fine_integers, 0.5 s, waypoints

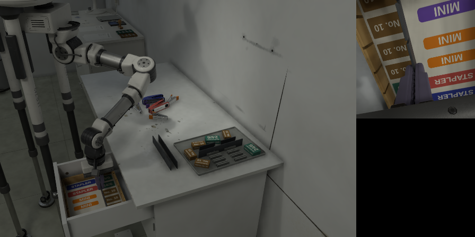R 448 -383 66, 0 0 -100, -88 -47 0, 2. Base. Camera 843 -1331 942, -8 86 -50, 100 9 0
44814,-38256,6590,-26941,16123,-25,226,0,0,0

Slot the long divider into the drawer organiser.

44727,-37996,4077,-27001,16150,-190,14,-5,-12,0
